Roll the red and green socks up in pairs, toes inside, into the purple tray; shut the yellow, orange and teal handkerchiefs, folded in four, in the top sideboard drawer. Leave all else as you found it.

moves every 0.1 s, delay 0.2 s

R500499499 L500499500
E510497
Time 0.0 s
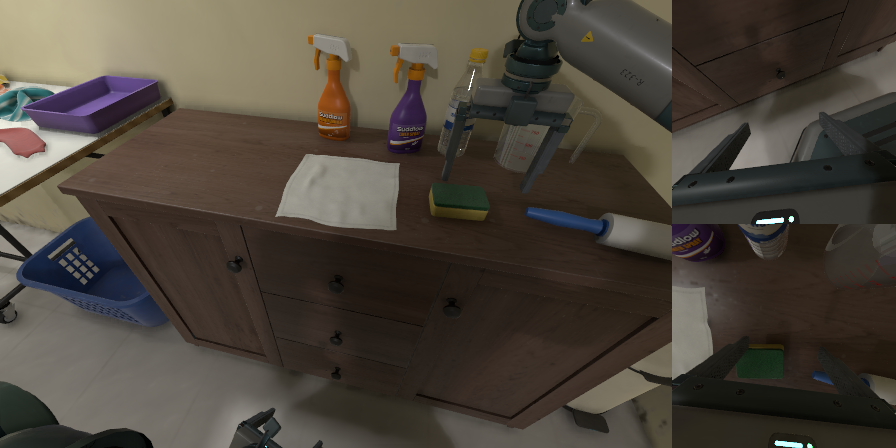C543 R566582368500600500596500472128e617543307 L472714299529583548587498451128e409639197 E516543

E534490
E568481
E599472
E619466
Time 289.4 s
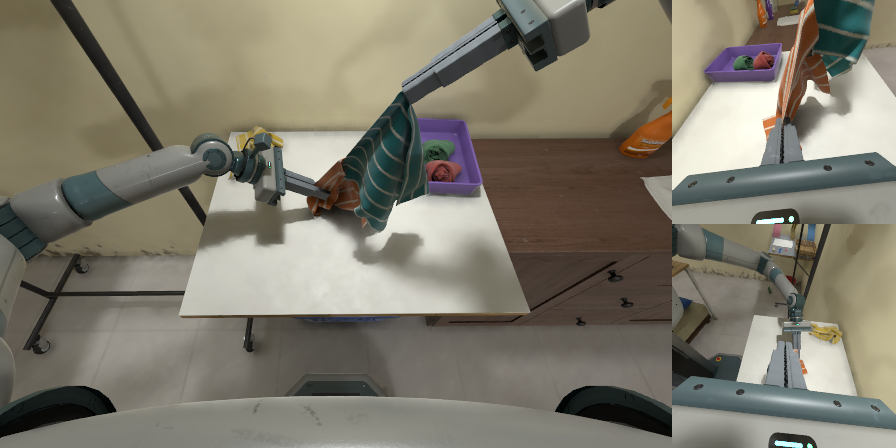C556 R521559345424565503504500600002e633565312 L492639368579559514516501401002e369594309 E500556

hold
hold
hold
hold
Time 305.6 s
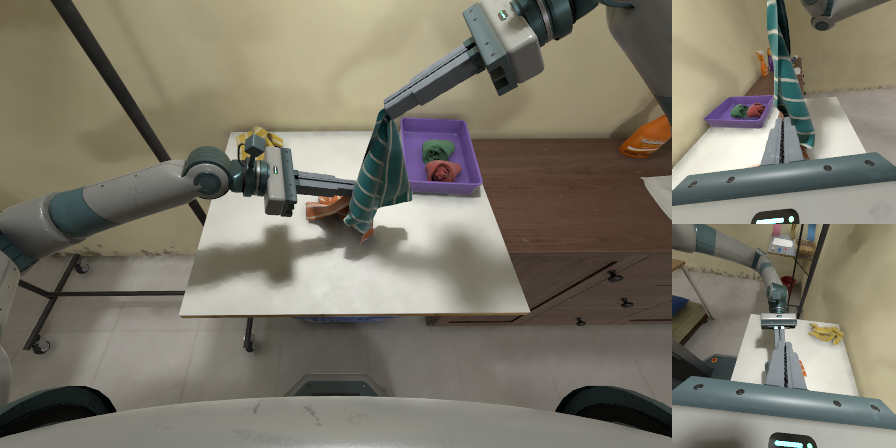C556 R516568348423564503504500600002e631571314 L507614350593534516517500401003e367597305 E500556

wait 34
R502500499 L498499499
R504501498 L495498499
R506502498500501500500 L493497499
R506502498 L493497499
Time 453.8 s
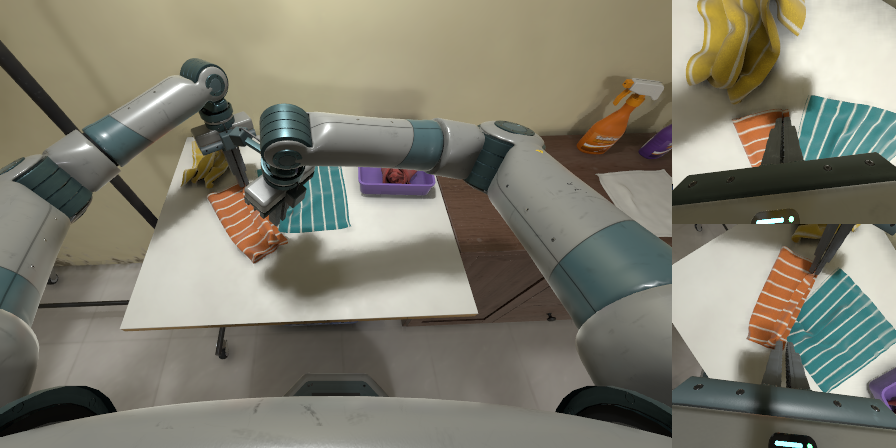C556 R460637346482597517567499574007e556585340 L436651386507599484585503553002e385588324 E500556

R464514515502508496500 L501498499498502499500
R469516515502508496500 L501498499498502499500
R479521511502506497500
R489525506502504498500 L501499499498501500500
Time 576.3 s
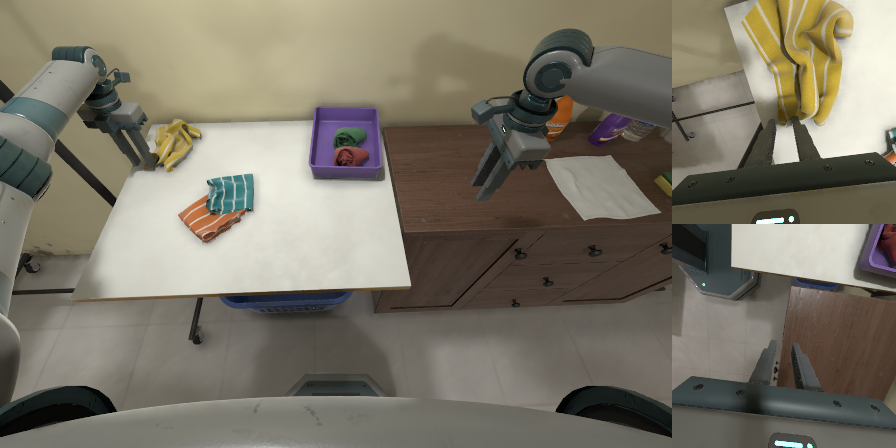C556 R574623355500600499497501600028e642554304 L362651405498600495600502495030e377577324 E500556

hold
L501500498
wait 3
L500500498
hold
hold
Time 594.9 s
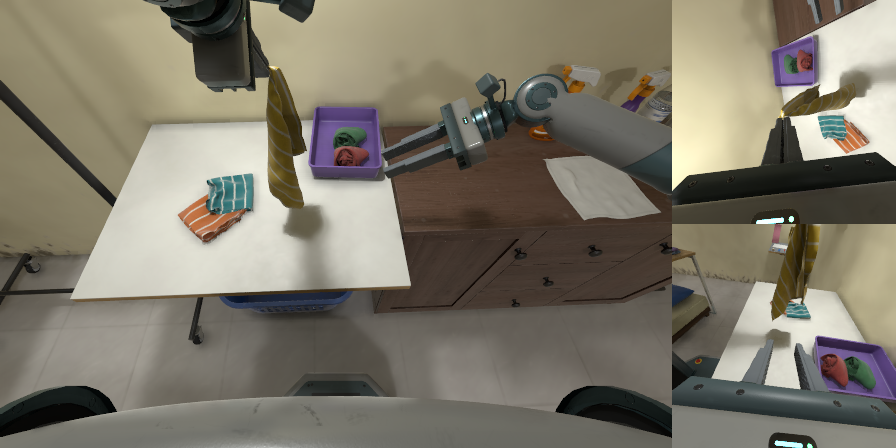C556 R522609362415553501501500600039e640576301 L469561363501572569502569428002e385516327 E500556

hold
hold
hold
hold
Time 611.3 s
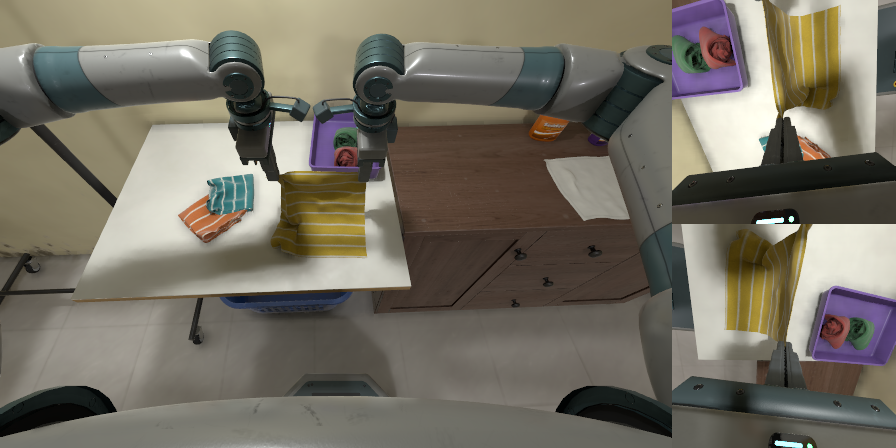C556 R513626369500599515501485599002e595559338 L463625369500599515499515401002e383554331 E500556

R500519523498500500500 L500520523498500500500
R500519523 L500519522
R500516519499500500500 L501515519499500500500
R500512514499500500500 L501511514499500500500
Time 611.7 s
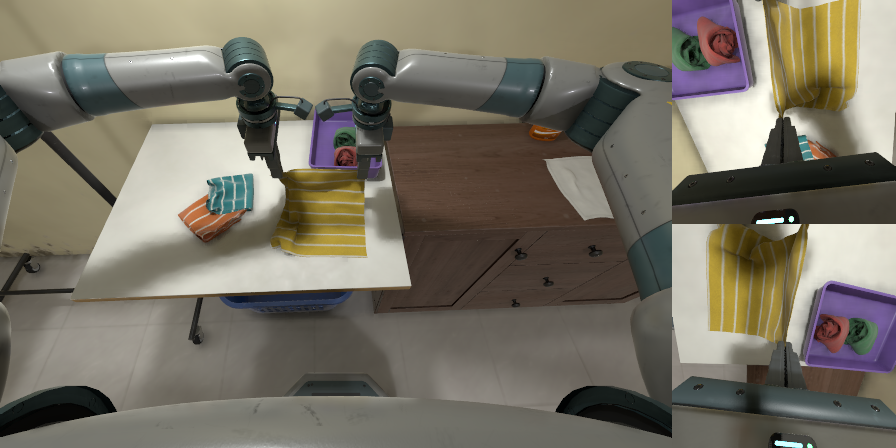C556 R513633377500599512501488599002e592563339 L463632377500599511499511401002e387558333 E500556

R501506508 L501506508
R501502503 L500502503
hold
hold
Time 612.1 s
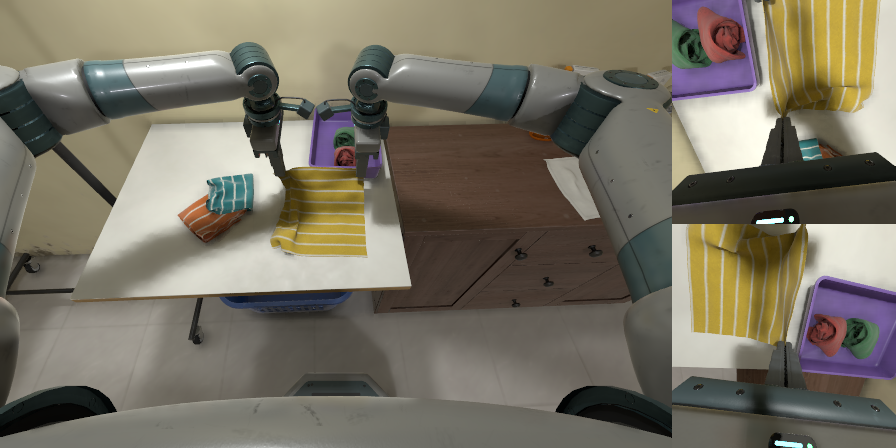C556 R513637382500599510501490599002e590565339 L463636382500600510499510400002e389560334 E500556

hold
R500496494 L500496495501500500500
R500493489501500500500 L500493489
R501489481502500500500 L499489482502500500500
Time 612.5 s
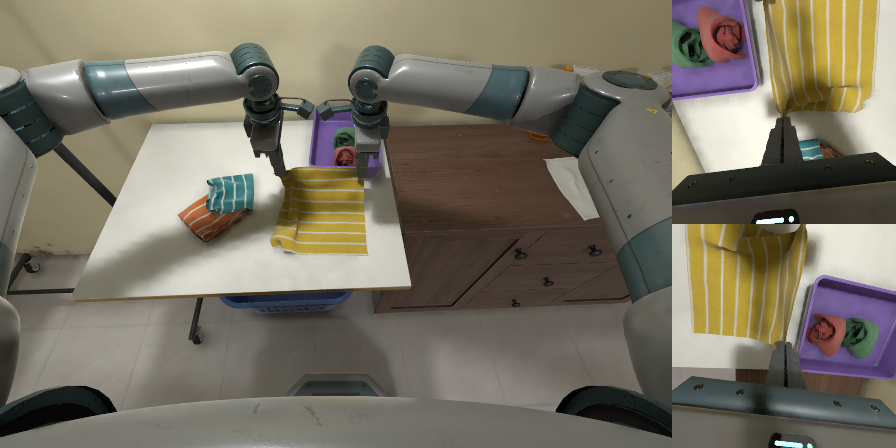C556 R513637382500599511501489599002e590565339 L463636382500599510499510401002e389560334 E500556

R501488476502500500500 L499487476503500500500
R501489472502500500500 L499487473503500500500
R500490472502500500500 L500489472503500500500e490492495
R500493472503500500500 L499492472502500500500e491495495
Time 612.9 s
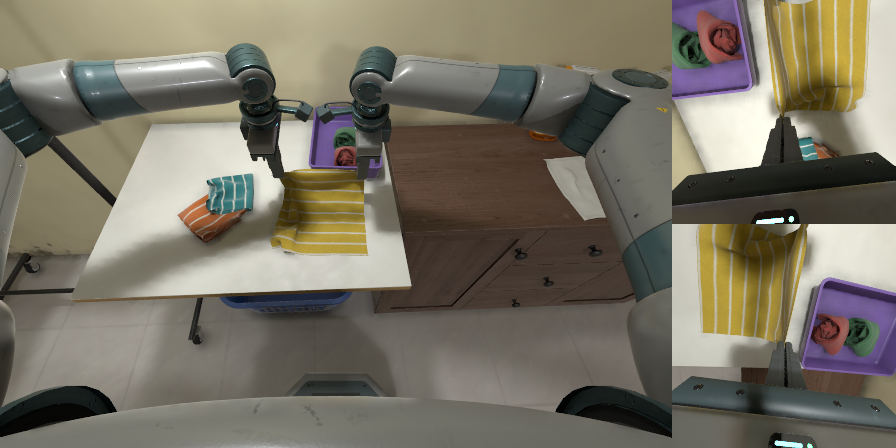C556 R513634376500599513501487599002e593564338 L462633376500599514499514401002e384558332 E500556

R501495472503500500500 L500495472503500500500e491496495
R500498471504500500500 L500498472504500500500e492500495
R500501471505500500500 L500501472505500500500e493504495
R500505471506500500500 L500504472506500500500
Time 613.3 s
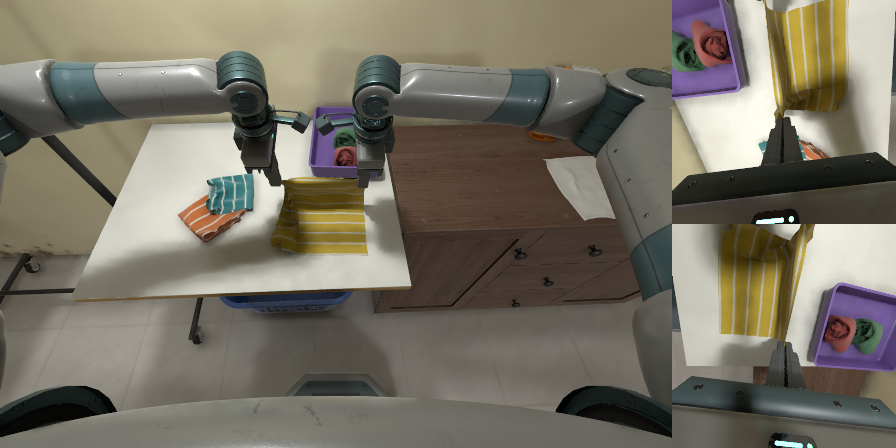C556 R513632367500599517501483599002e596563337 L462631367501598518499518402002e381557330 E500556

R501508472507500500500 L500507473507500500500
R501510472507500500500 L500509473507500500500
R500511472507500500500 L500510473507500500500
R500512471507500500500 L500511473507500500500
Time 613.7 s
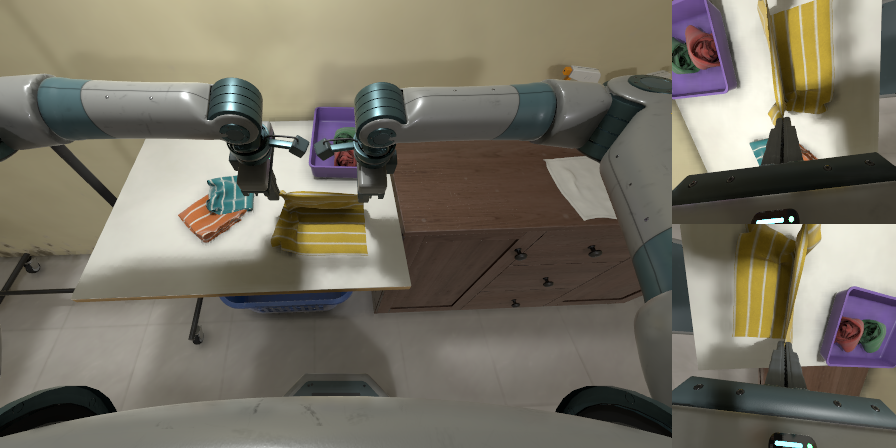C556 R513635356500597526501474597002e598566336 L462633357501596526499526404002e378560328 E500556

R500512472507500500500 L500512472507500500500
R500513471507500500500e493513500 L500512470506500500500
R501514470507500499500e491514501 L500512469506500501500
R500515471507500499500e490517501 L500514471506500501500
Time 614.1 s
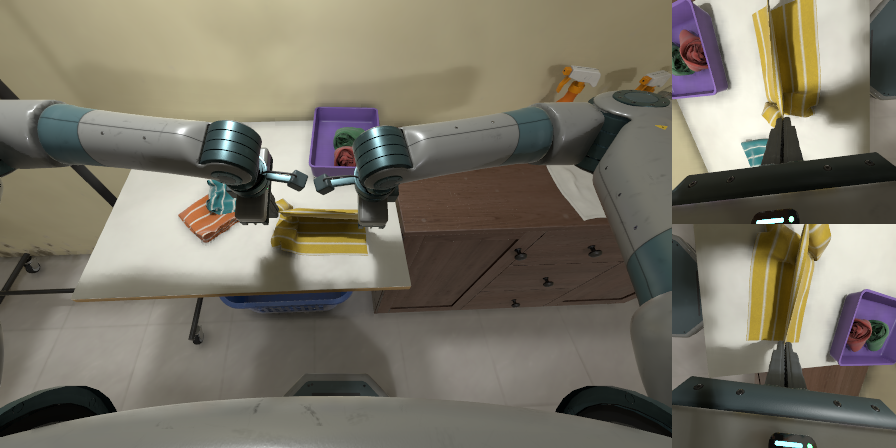C556 R513639347500594533501467594002e596571336 L462637349501594534499534406002e378565327 E500556

R500516475507500500500e490522498 L501515475506500500500
R500518483506500500500 L500518483505500500500
R500520491506500500500 L500519491504500500500
R500519499505500500500 L500518498503500500500
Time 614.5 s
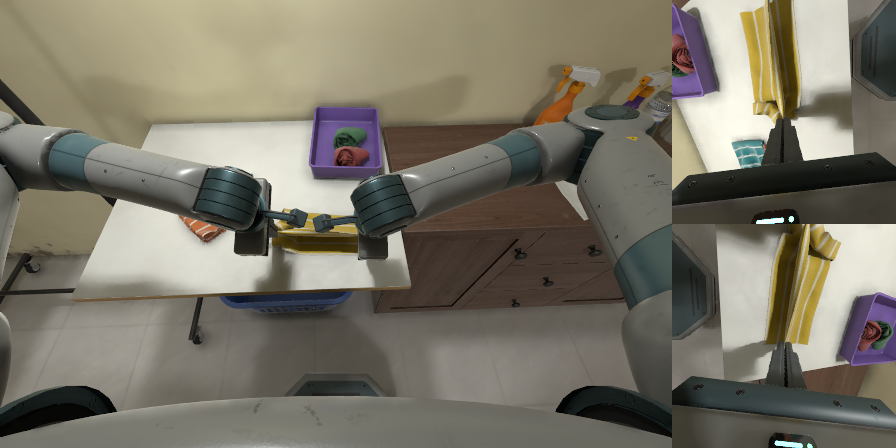C556 R513644338500591541501459591002e593578336 L462642339501591540499540409002e379572327 E500556

R500517502504500500500 L500515501503500500500
R501510502 L501509502
hold
R501501499
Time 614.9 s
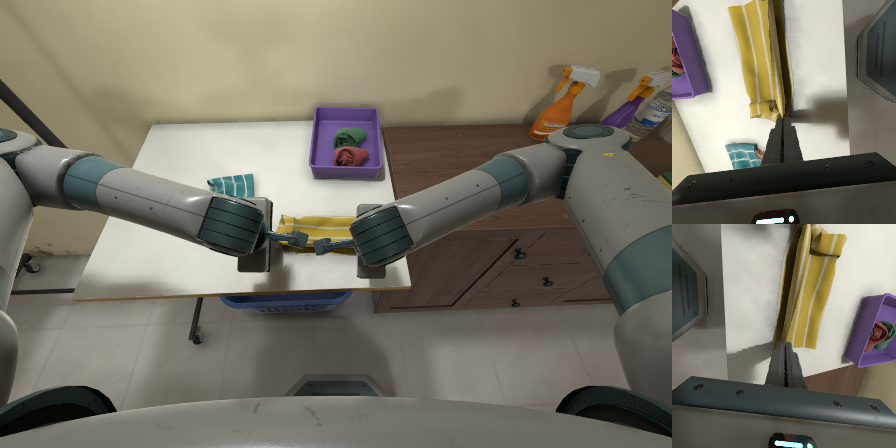C556 R513651338500589546501454589002e592583335 L462648338500590544499544410002e380577325 E500556

L500499499
hold
R500499499500500500514 L500499499500500500515
R500499499500500500510 L500499499500500500510
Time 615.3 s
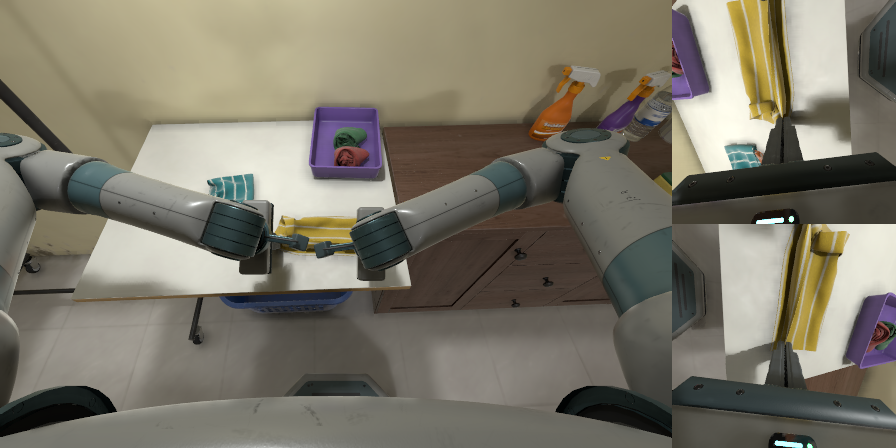C556 R513652338500588547501453588002e592584334 L462649339501590544499544410003e380578325 E500556

hold
hold
hold
hold
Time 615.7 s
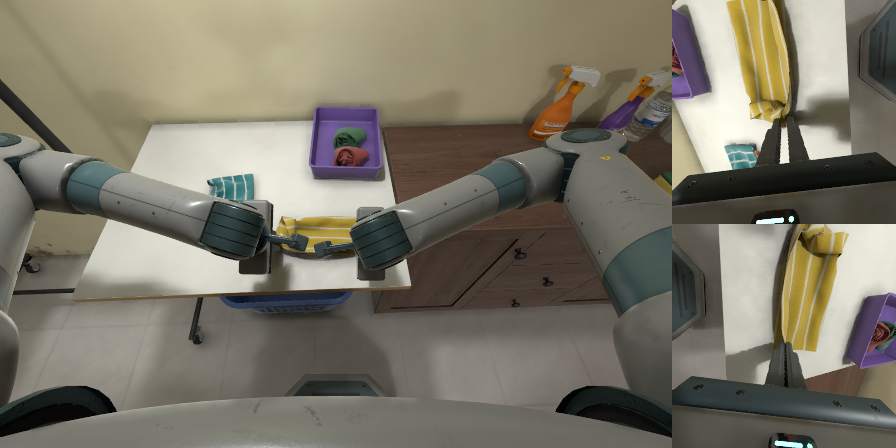C556 R513652338500589546501454589007e592584334 L462649339501590544499544410012e379578325 E500556

R501499499501500500510 L500499499500500500510
R500498498 L500498498
R500497496500500500508 L500496497
R500495493 L500495495499500500500
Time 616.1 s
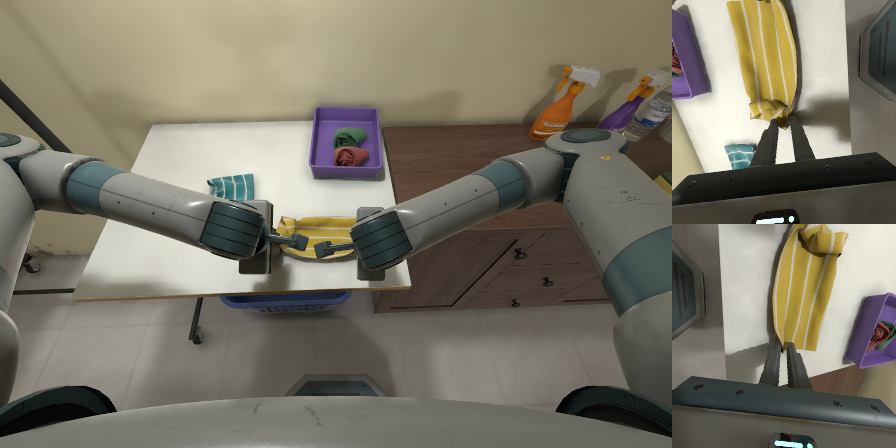C556 R513651338500588547501453588022e592584334 L462649339501590544499544410022e379578325 E500556

R501492491500500500505 L498493494498500500500
R501485489497500500500 L495487493495500500500
R503477489494500500504 L492481493493500500505e491477499
R505471495489500500500 L490478496491500501500
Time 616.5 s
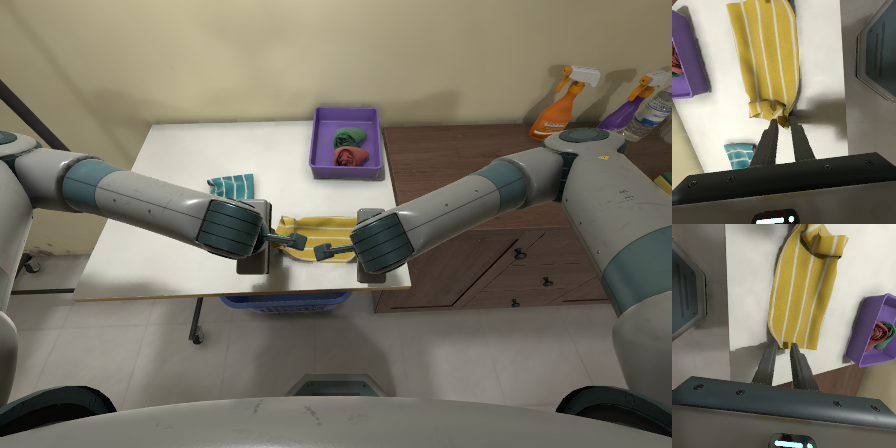C556 R513649335500589546501454589025e591583335 L461646337501591542499542409022e378576325 E500556

R509471502485501500503 L489477500489500501500
R511473508484505501500 L489478504488500500496
R512476510484511503500 L488479507487500500494
R512480511485515504500 L488480509486500500500
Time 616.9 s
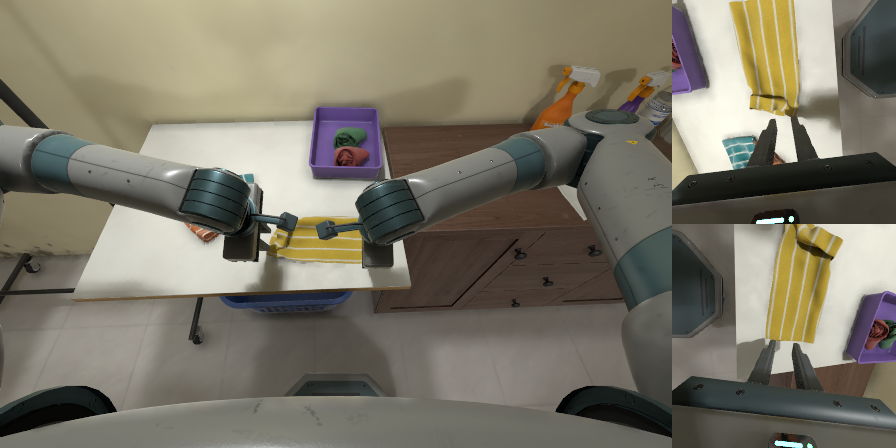C556 R515639336501595532502468595030e597574336 L457639337500595530499530405022e374566324 E500556

R511483512486516504504 L489482511486500500500
R510488511489514503500 L491485511489500500500
R507491509492511502500 L493489509492500500500
R505495505495506501500 L496494505495500500500
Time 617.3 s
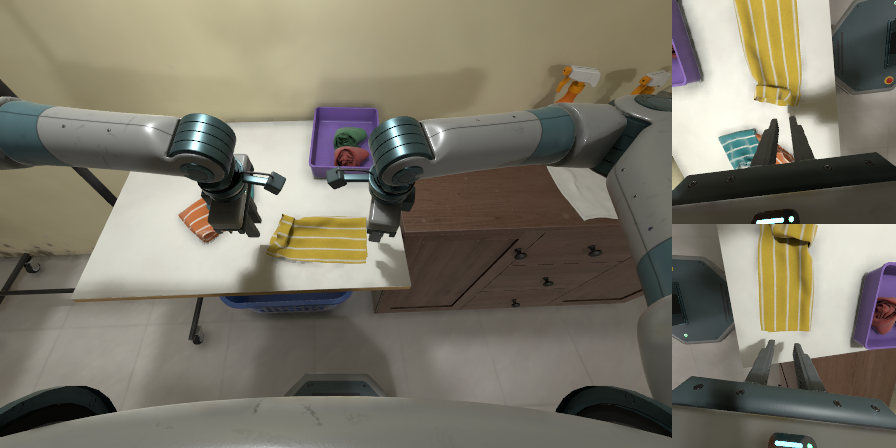C556 R519633340500599515521485597034e603569334 L453633341500599515499515401021e369558322 E500556

R502497502498503501500
hold
L500499499
hold
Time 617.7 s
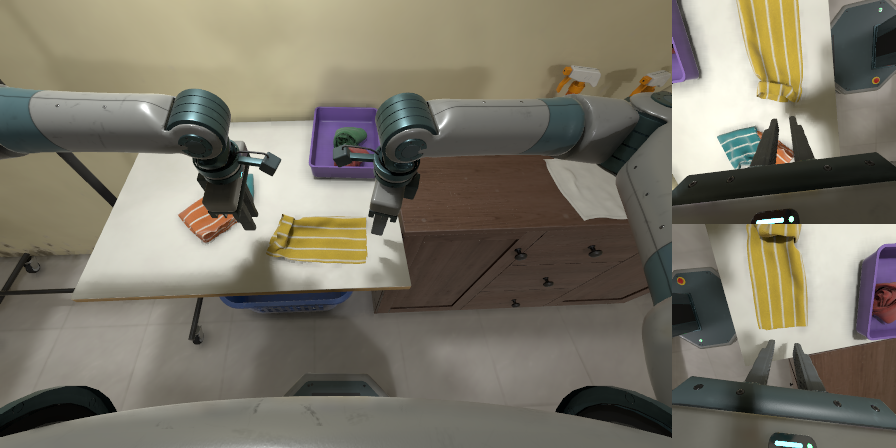C556 R520632341500599511526490596034e605568333 L452632342500599510499510401021e369557321 E500556

hold
hold
hold
R501500499
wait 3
L503499500500496500503
L505499501499492500496
L509500502498486499500
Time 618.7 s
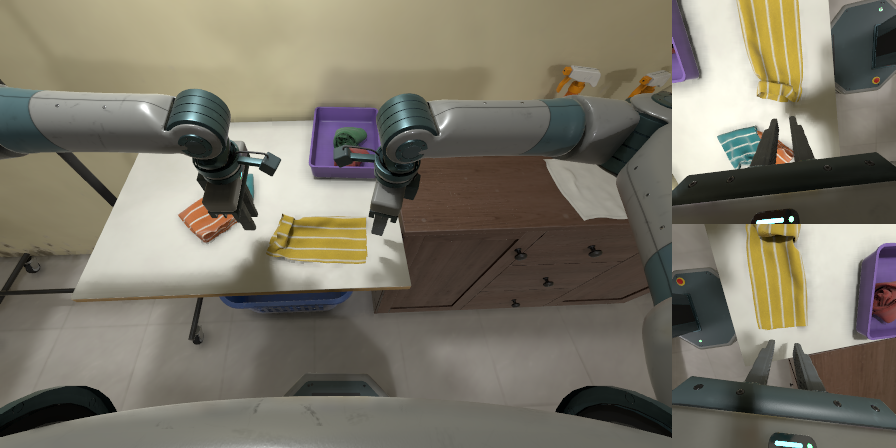C556 R520632341500599511526490596034e605569333 L452632342500599510500510401022e369557321 E500556

L512501504498482499500
L514502504498479499500
L514503504498478499497
L514504503498478499507
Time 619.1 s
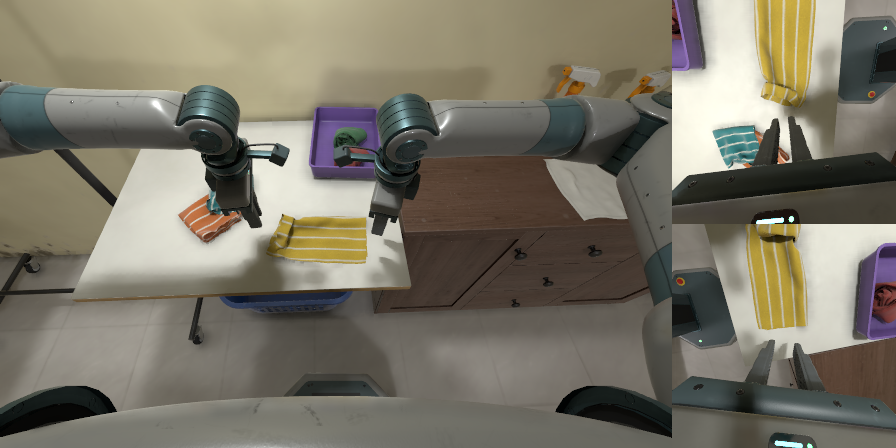C556 R520632341500599511526490596034e605569333 L456632344499600508520508402017e373558324 E500556

L513504504498478499500
L513504504498478499500e514505509
L513504504498478499496e512505508
L514505503497478499500e512505508
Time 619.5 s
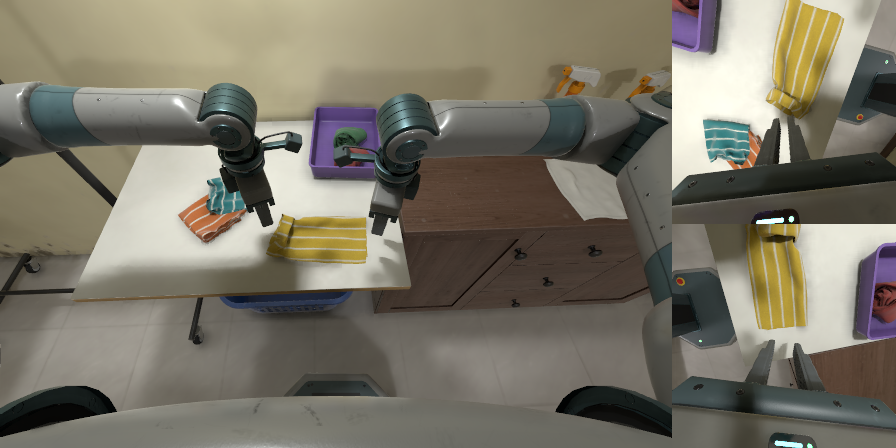C556 R520632341500599511526490596034e605569333 L461634346499600504548504413014e378560328 E500556

L514505503497478499500
L513505503498478499500
L513505503499479499500
L513505503500479500500
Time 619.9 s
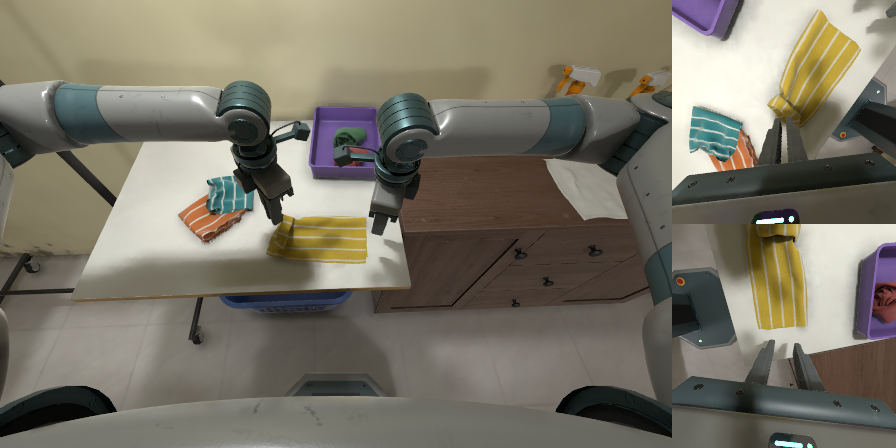C556 R520632341500599511526490596034e605568333 L465636347499600501567501426009e382562330 E500556

L514505503501478501503
L514506503501478502503
L514507504501478502494
L514508503501478502500
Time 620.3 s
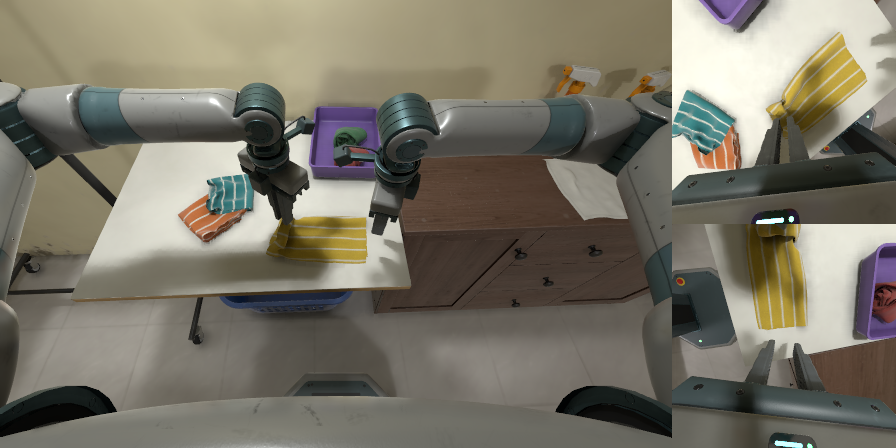C556 R520632341500599511526490596034e605568333 L469638348498600501585502447012e388565333 E500556

L513509503501478502495
L511510502501478502500
L509513502502479502500
L506519501501481502500e513512503
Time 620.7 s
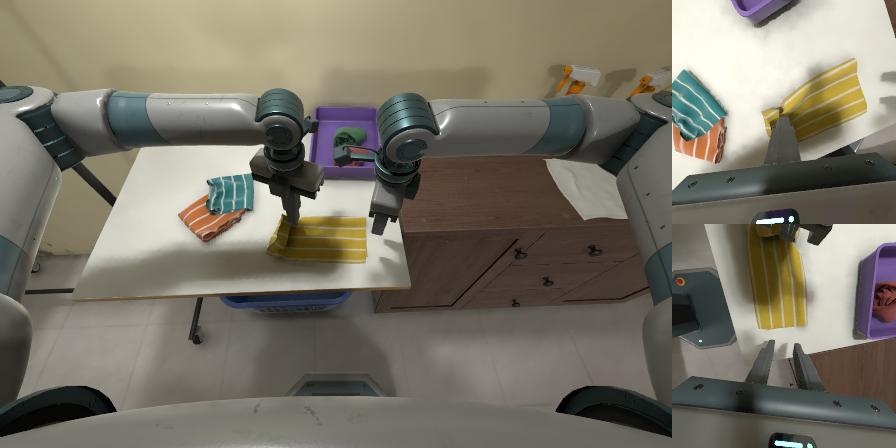C556 R520632341500599511526490596034e605568333 L474641350495600501596505471000e394568335 E500556

L502524500501483502500
L500526500501488502500
L499524499501493501500
L499516499
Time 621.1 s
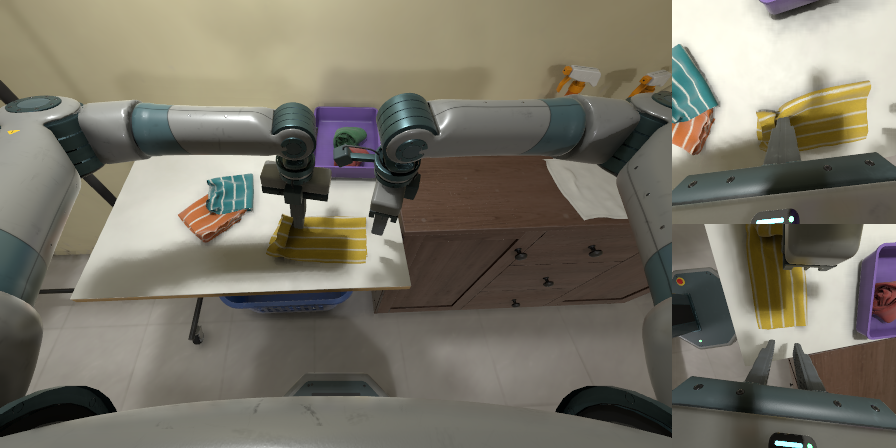C556 R520632341500599511526490596034e605568333 L475649350492600500599508492000e397573336 E500556

hold
hold
hold
hold
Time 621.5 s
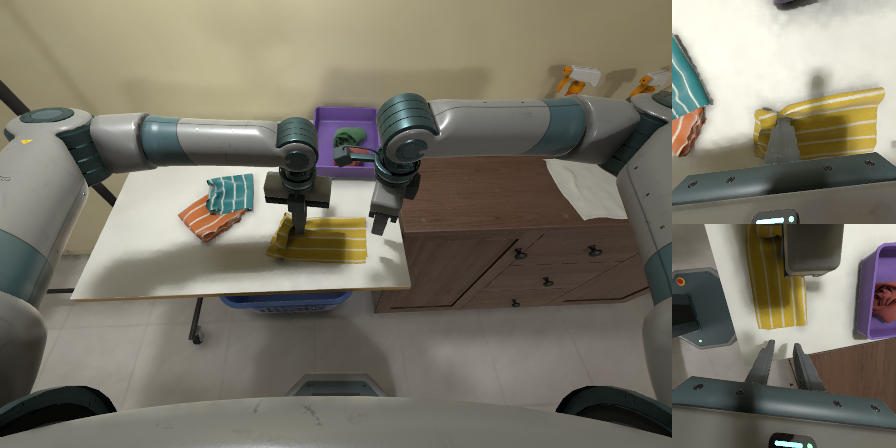C556 R520632341500599511526490596034e605568333 L475653350492600501600508494000e398575335 E500556

hold
hold
L499500499
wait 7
L498499500
L496500500
L494500500500500500514
L493499499500500500510
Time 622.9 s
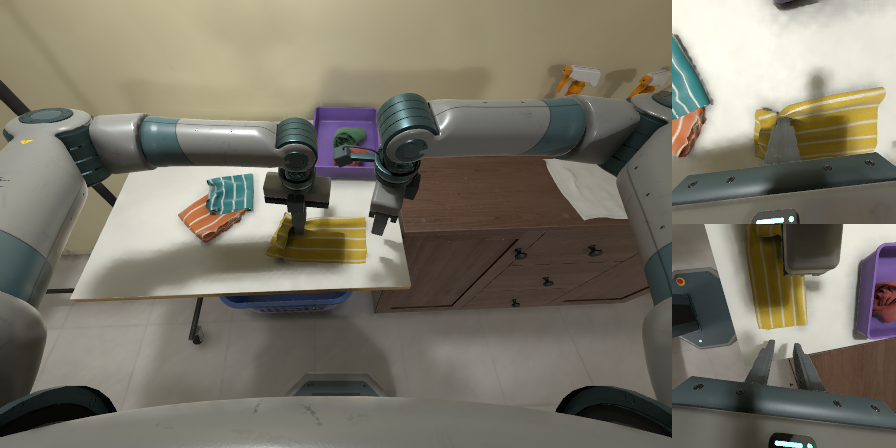C556 R520632341500599511526490596034e605568333 L475653350492600501600508494000e397575335 E500556

L493499499500500500512
L493499499
L493499500500500500511
L493499500
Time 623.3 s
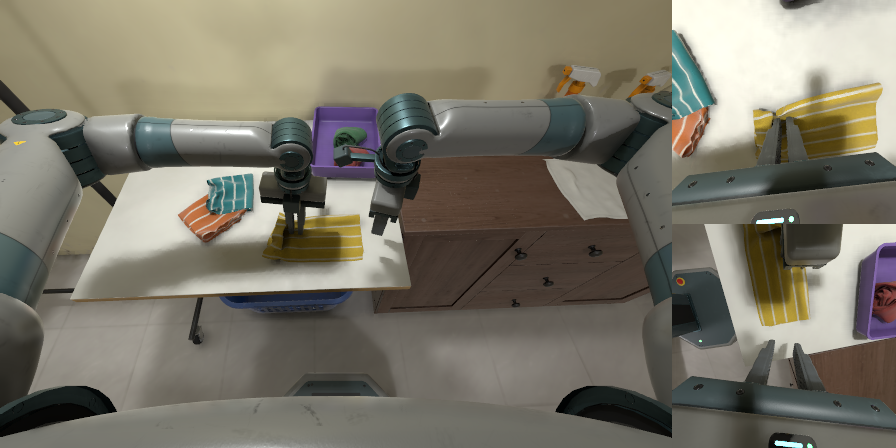C556 R520632341500599511526490596034e605568333 L472653350492600501600508494020e395575334 E500556

L492499500500500500510
L492499499
L493500499500500500510
L493500499
